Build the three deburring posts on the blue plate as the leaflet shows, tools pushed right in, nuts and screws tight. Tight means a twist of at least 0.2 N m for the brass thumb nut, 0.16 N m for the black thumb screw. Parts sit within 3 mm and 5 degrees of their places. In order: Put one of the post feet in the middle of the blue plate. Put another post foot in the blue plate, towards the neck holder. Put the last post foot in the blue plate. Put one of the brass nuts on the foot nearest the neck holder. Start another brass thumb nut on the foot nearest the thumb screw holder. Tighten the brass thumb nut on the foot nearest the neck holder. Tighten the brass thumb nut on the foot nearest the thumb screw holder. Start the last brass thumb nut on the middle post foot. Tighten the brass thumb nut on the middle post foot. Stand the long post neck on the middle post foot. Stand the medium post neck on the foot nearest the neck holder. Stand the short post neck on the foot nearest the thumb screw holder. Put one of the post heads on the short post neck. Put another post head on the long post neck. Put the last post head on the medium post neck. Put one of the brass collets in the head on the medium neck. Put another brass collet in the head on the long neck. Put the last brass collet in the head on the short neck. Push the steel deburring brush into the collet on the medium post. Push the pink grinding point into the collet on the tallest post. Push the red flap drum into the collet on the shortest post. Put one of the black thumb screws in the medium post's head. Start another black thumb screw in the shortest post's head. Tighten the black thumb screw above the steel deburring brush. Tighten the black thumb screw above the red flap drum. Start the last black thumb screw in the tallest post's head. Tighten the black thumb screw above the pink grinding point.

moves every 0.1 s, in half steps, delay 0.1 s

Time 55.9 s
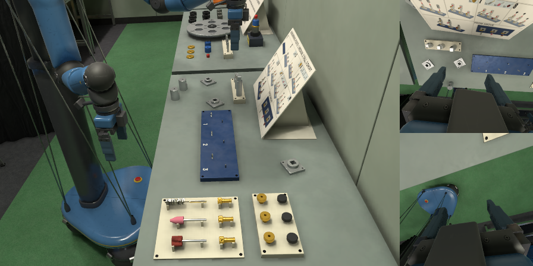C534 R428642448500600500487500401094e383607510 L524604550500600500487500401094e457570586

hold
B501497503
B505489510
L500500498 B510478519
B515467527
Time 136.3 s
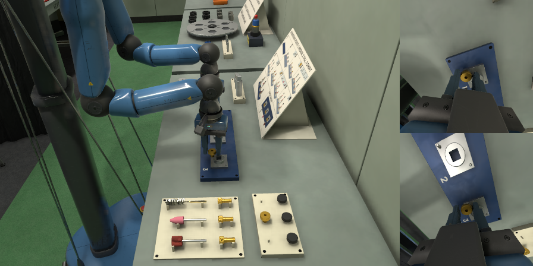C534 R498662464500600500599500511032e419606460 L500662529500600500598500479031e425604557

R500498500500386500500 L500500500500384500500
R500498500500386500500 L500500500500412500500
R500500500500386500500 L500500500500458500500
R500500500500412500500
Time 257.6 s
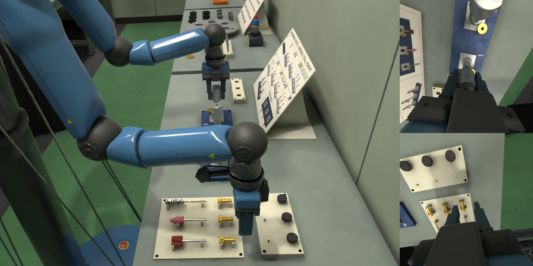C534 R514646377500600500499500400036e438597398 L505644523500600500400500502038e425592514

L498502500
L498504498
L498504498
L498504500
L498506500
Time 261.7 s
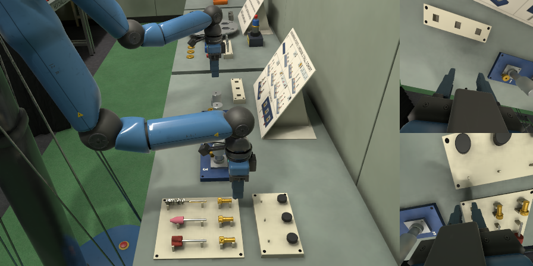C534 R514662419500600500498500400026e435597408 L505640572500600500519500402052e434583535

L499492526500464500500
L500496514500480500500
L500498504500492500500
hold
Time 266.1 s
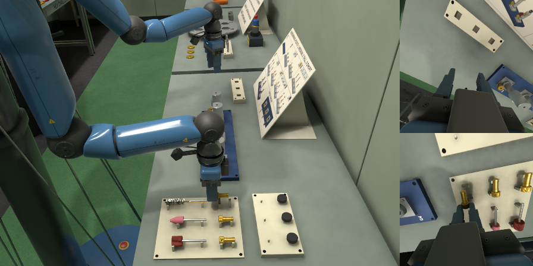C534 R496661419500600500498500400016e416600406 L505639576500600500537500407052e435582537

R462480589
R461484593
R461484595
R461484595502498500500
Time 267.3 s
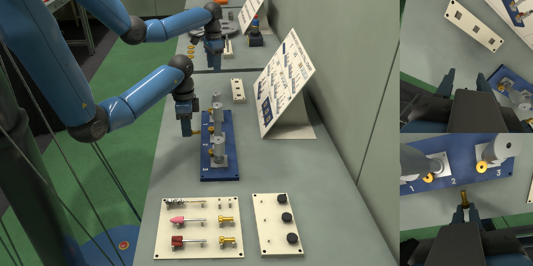C534 R479650483501600499500499400016e428597424 L505639576500600500537500407052e435582537

R517482603
R516482601
R514482599
R516484595
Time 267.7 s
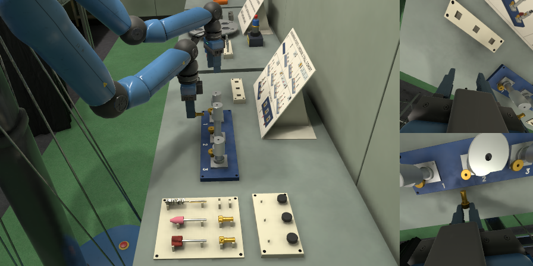C534 R482647505500600499500499400016e438589442 L505639576500600500537500407052e435582537

R517484587502498500500
R518488564
R519492540
R516494516
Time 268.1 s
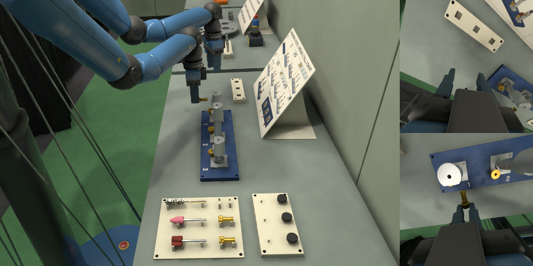C534 R486644522500600500501500400016e444579455 L505639576500600500537500407052e435582537

R512496503500500500500
hold
R504500500
R502500500
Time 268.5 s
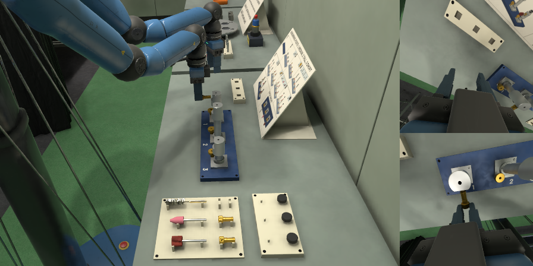C534 R488644523500600500501500400016e445578456 L505639576500600500537500407052e435582537

hold
hold
hold
hold
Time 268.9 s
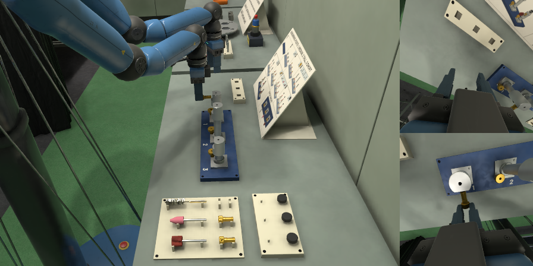C534 R489644523500600500501500400016e445578456 L505639576500600500537500407052e435582537

R504498500500502500500
R506498501500504500500
R508498501
R508498501
R510498501
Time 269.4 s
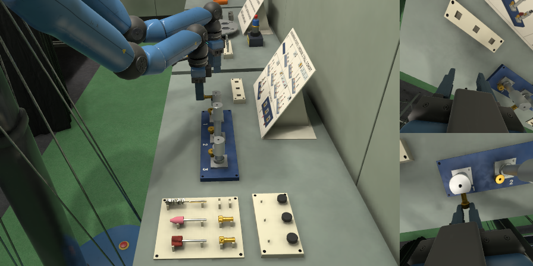C534 R490644523500600500499500400016e447576457 L505639576500600500537500407052e435582537

R510498501
R506500499
hold
hold
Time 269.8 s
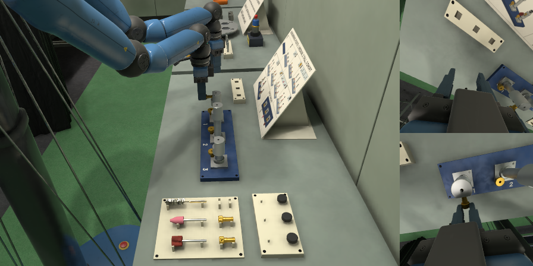C534 R492644523500600500499500400016e448576457 L505639576500600500537500407052e435582537

hold
R506498499
R514500500
R518500500
R518500498
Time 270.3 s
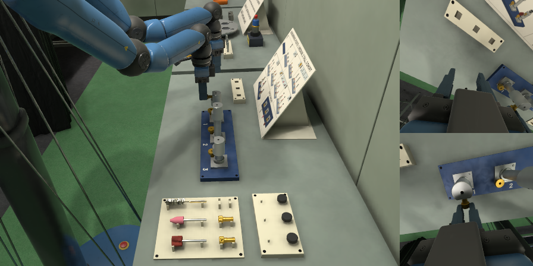C534 R494644523500600500499500400016e449574458 L505639576500600500537500407052e435582537

R518500498
R514500500
R508500499
hold
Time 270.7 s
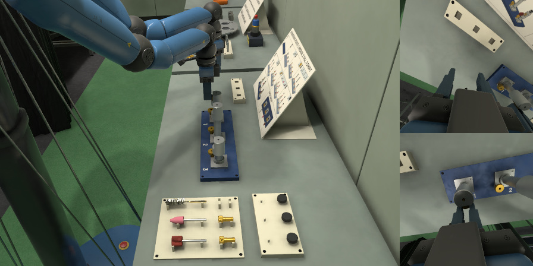C534 R497644523500600500500500400016e451572459 L505639576500600500537500407052e435582537

hold
hold
R504500500500500500510
hold
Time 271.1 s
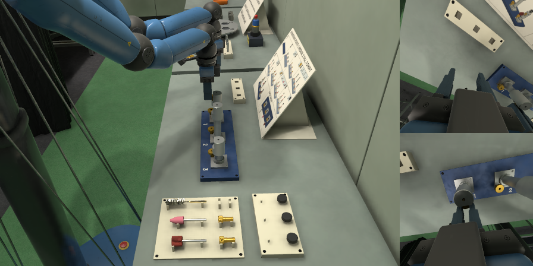C534 R497644523500600500500500400016e451572459 L505639576500600500537500407052e435582537

hold
hold
hold
R500500500
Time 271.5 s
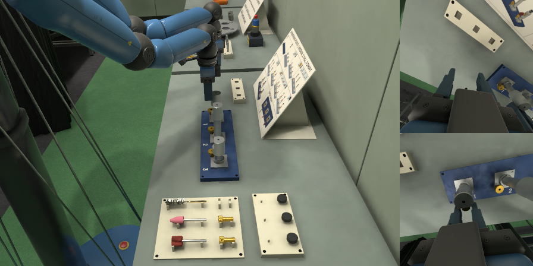C534 R497644523500600500499500400026e452572459 L505639576500600500537500407052e435582537

R492500499
R478500501
R471500491
R471502475
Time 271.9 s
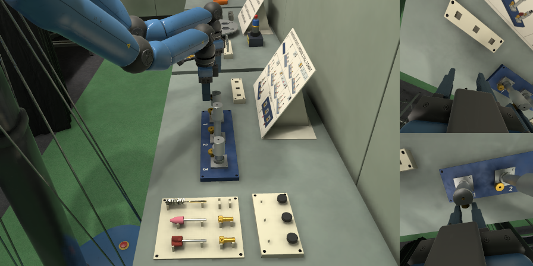C534 R494644523500600500499500400026e449575457 L505639576500600500537500407052e435582537

R478504452
R487508427
R491512410
R494512402
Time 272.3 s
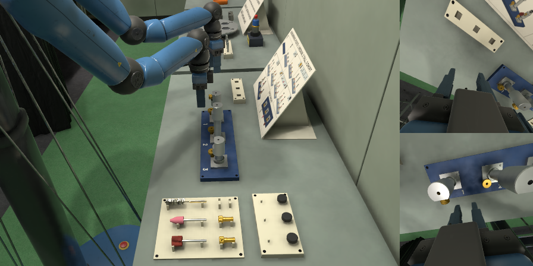C534 R490645508500600500500500400026e442586444 L505639576500600500537500407052e435582537

R496512398
R496512398
R496512400
R496512400
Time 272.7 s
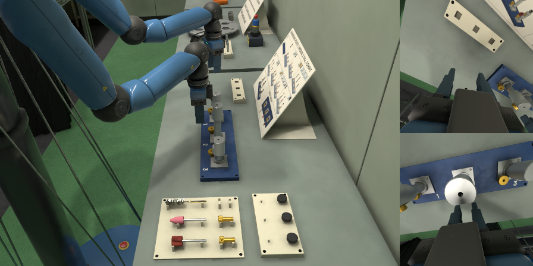C534 R489648486500600500500500400026e434595428 L505639576500600500537500407052e435582537

R498512400500502500500
R502512401
R508512400
R514512402
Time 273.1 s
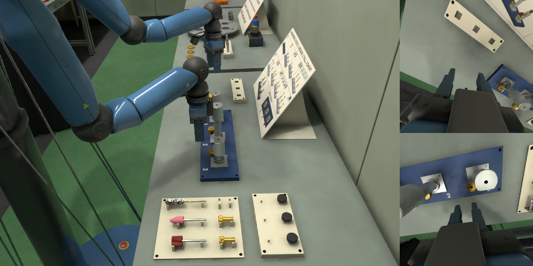C534 R489650464500600501499501400026e426599415 L505639576500600500537500407052e435582537

R522512403
R531512406
R537510409
R541510408
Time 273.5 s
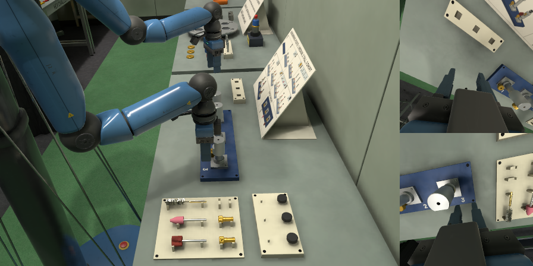C534 R496653443500600501499501400026e423600410 L505639576500600500537500407052e435582537

R543512408 L500500500
R543510410
R543510410
R545510408
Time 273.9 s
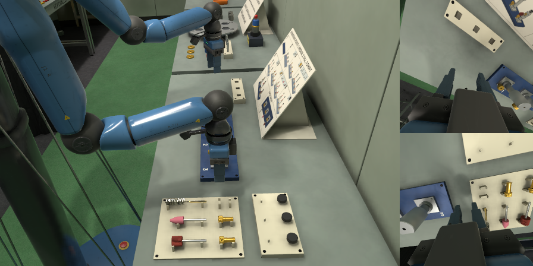C534 R505655423500600501499501400026e426599408 L505639576500600500537500407052e435582537

R544512412
R540514419
R532516434
R519520457
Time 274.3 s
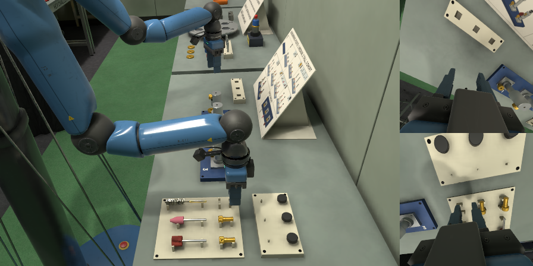C534 R513659405500600501499501400026e433598405 L505639576500600500537500407052e435582537

R512518480
R503512494
R500508498
R500506500
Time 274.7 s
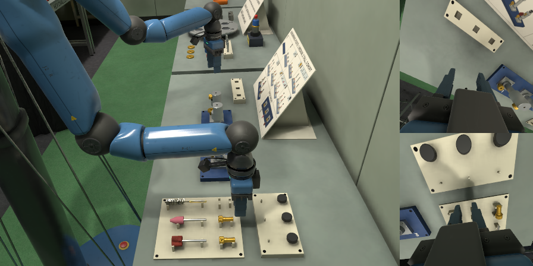C534 R514662402500600500499500400026e434598405 L505639576500600500537500407052e435582537

hold
hold
hold
R500506500500502500500
R500512500
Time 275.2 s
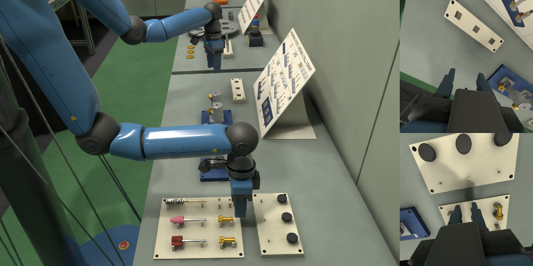C534 R514663402500600500498500400026e435598405 L505639576500600500537500407052e435582537

R500512500
R500508500
R496504500
R492500501
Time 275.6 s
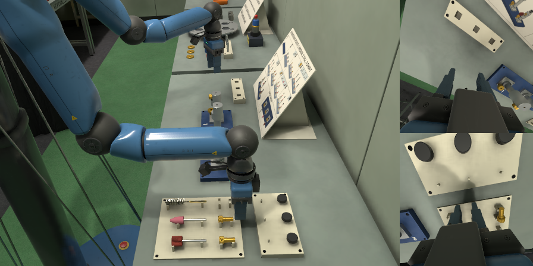C534 R514665402500600500498500400026e435598405 L505639576500600500537500407052e435582537

R492500501
R492500499
hold
R496500500
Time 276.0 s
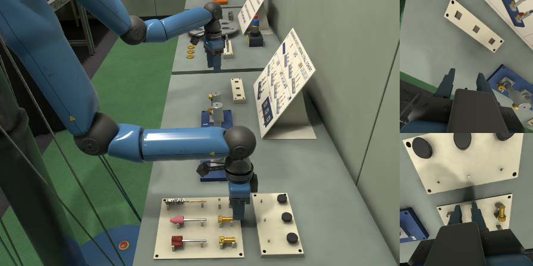C534 R513665402500600500498500400026e433598405 L505639576500600500537500407052e435582537

hold
R498498500
R496490498
R490484497
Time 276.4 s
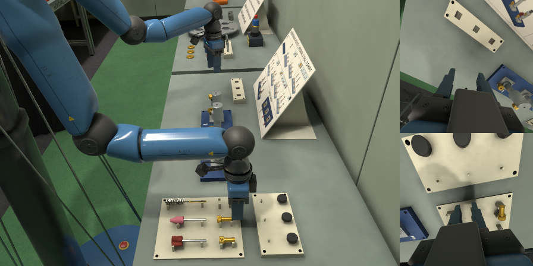C534 R512665403500600500498500400026e432598405 L505639576500600500537500407052e435582537

R469488492
R448496486
R438502483
R440508483
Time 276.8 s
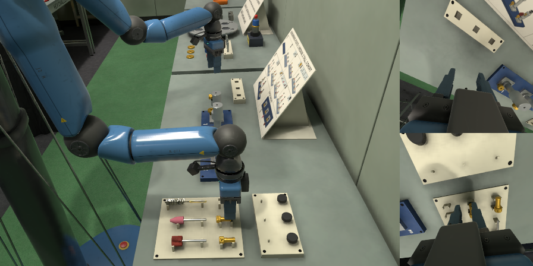C534 R504663400500600500498500400026e423600405 L505639576500600500537500407052e435582537

R460516489
R485522496
R498516498
hold
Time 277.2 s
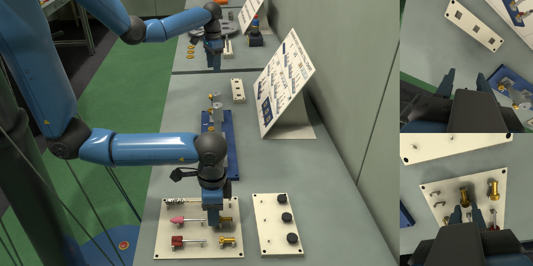C534 R497666398500600500498500400026e418600405 L505639576500600500537500407052e435582537

hold
hold
hold
R500498500500500500474
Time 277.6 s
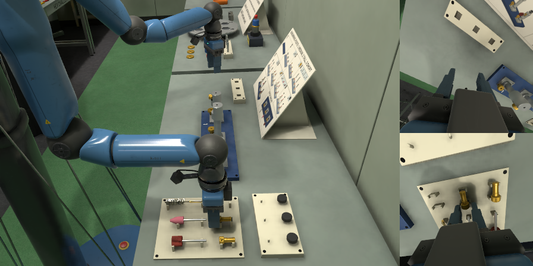C534 R497667398500600500498500400026e418600405 L505639576500600500537500407052e435582537

hold
hold
hold
hold
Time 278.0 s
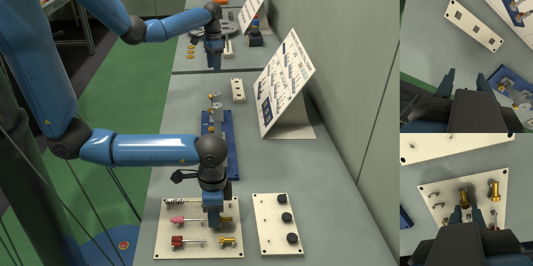C534 R497667398500600500498500400025e418600405 L505639576500600500537500407052e435582537

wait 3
R500494502
R498482502
R496468517
R489452540
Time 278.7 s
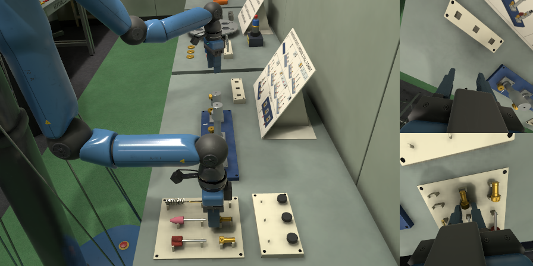C534 R497667398499600500498500400025e417600405 L505639575500600500537500407052e435582537

R478440571
R465456593
R466470599
R473476594
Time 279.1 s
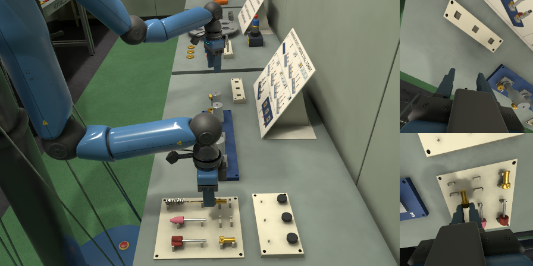C534 R492657414500600500498500400016e413600406 L504639576500600500537500407052e435582537

R477480589
R477478589
R475474594
R478474597
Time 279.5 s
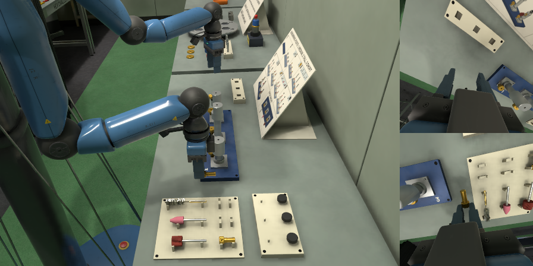C534 R487652434500600500498500400016e413600405 L505639575500600500537500407052e435582537

R482472601
R488474600500498500500
R494476599
R500476597
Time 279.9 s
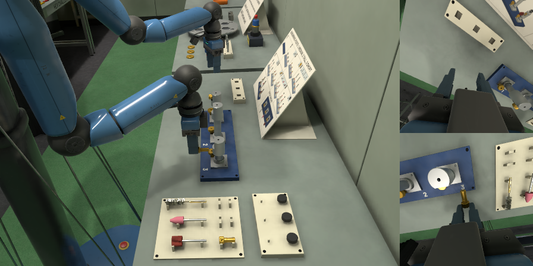C534 R484646455500600499499499400016e421600411 L504639576500600500537500407052e435582537

R502474597
R502474598
R502474597
R501476589
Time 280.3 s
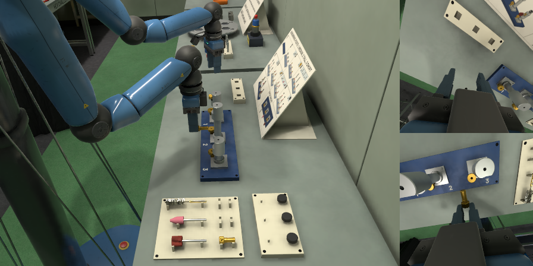C534 R485641476500600499499499400016e430597423 L505639575500600500537500407052e435582537

R505480572
R512486549
R515492526
R511496509
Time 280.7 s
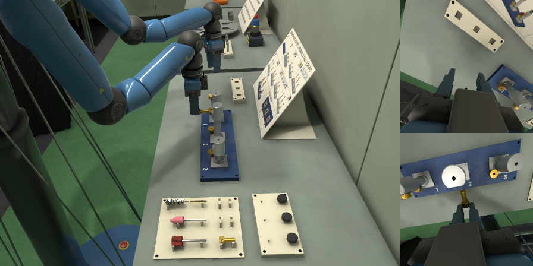C534 R486638491500600499499499400016e436594432 L505639576500600500537500407052e435582537

R508498499
R506498497
hold
hold
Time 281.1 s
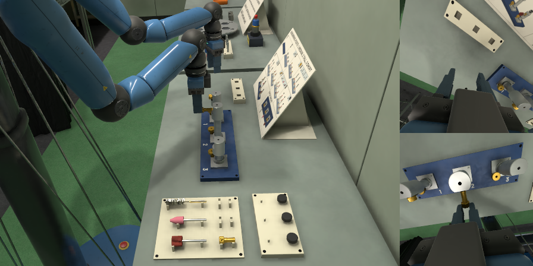C534 R488637491500600500499500400016e436593432 L505639576500600500537500407052e435582537

R500500500
hold
hold
hold
R504498500
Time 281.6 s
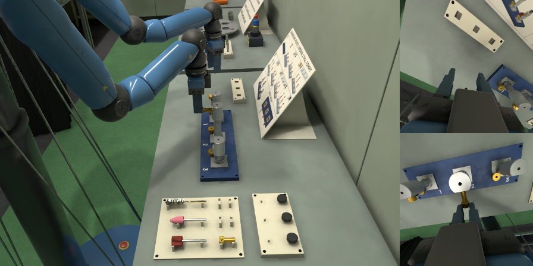C534 R488638491500600500499500400016e436593432 L505639576500600500537500407052e435582537

R506498501
R508498501500498500500
R508500501
R510500501
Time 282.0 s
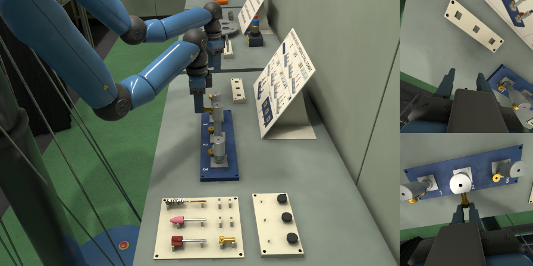C534 R490637491500600500499500400016e437593433 L505639576500600500537500407052e435582537

R510500499
R508500499
hold
hold
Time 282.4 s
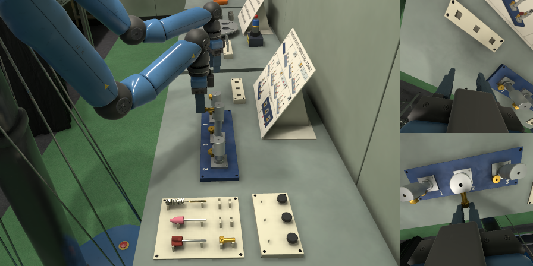C534 R490637491499600500500500400016e438592433 L504639576500600500537500407052e435582537

hold
R506498499
R508498501
R510500501
hold
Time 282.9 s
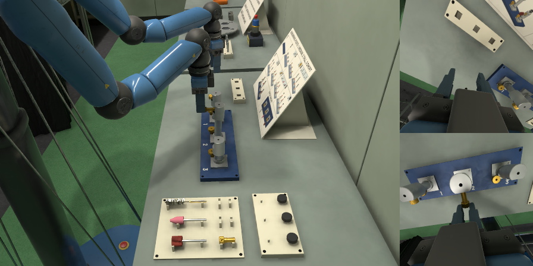C534 R491637491499600500500500400016e438592433 L504639576500600500537500407052e435582537

hold
hold
R504500500
R498500500
R494500501
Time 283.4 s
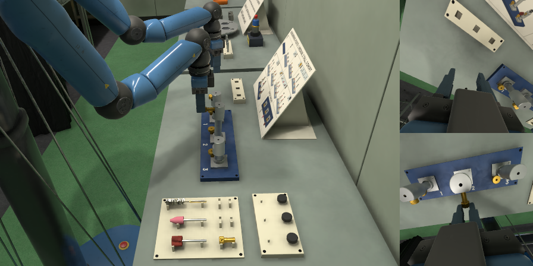C534 R490637491499600500500500400016e438592433 L505639576500600500537500407052e435582537

R492500499
R492500499
R492498499
R496498500
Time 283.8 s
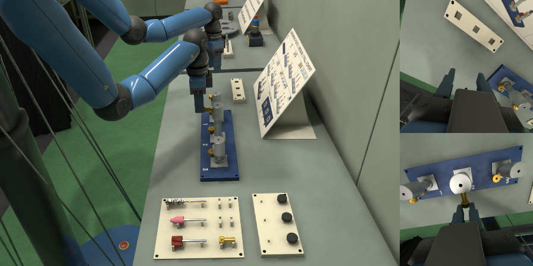C534 R489637491500600500499500400016e437593432 L505639576500600500537500407052e435582537

hold
hold
hold
hold
R500500498500502500500
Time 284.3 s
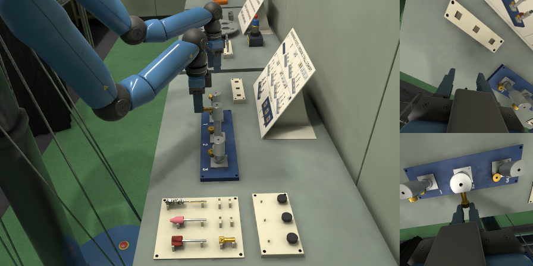C534 R489637491500600500499500400016e437593432 L505639576500600500537500407052e435582537

hold
R502500498
R504500500
R506500501
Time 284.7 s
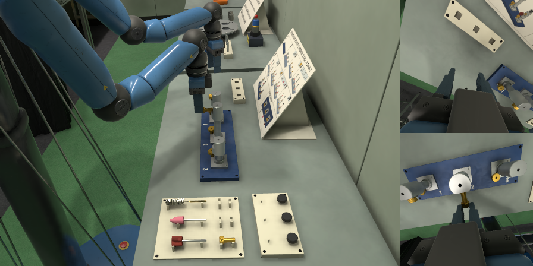C534 R489637491500600500499500400016e437593432 L505639576500600500537500407052e435582537

R508498501
R508498499
R510500499
hold
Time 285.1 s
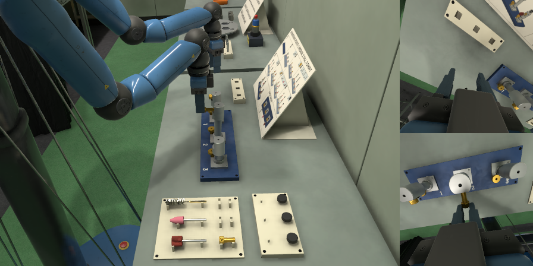C534 R490637491499600500499500400016e438592433 L504639576500600500537500407052e435582537

hold
R506500499
hold
hold
